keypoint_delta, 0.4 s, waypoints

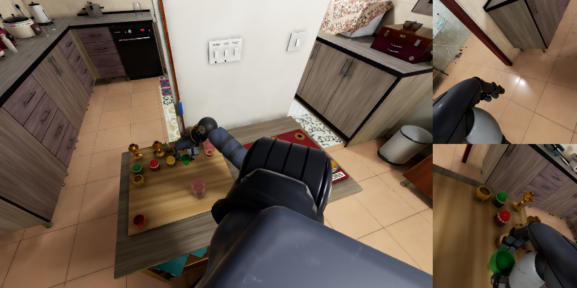R -138 615 483, 0 100 0, -98 0 21, 36, tips 15 21 124, 24 72 125, 6 73 125, -10 41 58, -21 40 52. L -470 429 -211, 0 100 0, 96 0 -29, 96, tips 15 12 123, 21 -106 124, 4 -106 125, -13 -107 122, -28 -104 102. Base. Head -61 47. Camera 726, 0 73 68, 100 0 0

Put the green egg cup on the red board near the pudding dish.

R597487527484499495518500505t502516497i499493499m499493498r499501499l500501500 L500500500 B500500500
